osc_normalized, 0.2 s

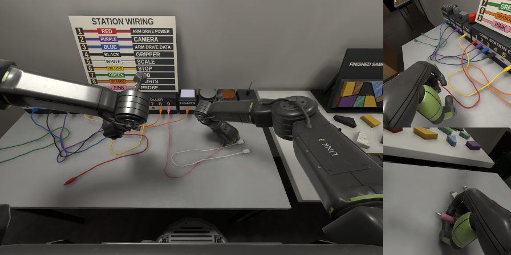R 516 -174 816, 25 -16 -95, -54 -84 0, 3, tips 18 33 106, 19 59 108, 7 43 74, -10 40 66, -22 39 59. L 424 220 998, 30 -5 -95, -13 -99 2, 11, tips 18 -28 106, 18 -66 107, 6 -43 74, -10 -41 66, -22 -39 60. Base. Head 0 51. Camera 100 1 1414, 62 0 -78, 0 -100 0

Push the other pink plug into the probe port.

[0.001, -0.004, 0.004, 0.000, 0.000, 0.000, 0.92, 0.000, -0.021, 0.001, -0.005, 0.017, 0.001, 0.000, 0.000, 0.000, 0.000, 0.000, 0.000, 0.000, 0.000, 0.000, 0.000, 0.000, 0.000, 0.000, 0.000, 0.000, 0.77, 0.000, 0.000, 0.000, 0.000, 0.000, 0.000, 0.000, 0.000, 0.000, 0.000, 0.000, 0.000, 0.000, 0.000, 0.000, 0.000, 0.000, 0.000, 0.000, 0.000]
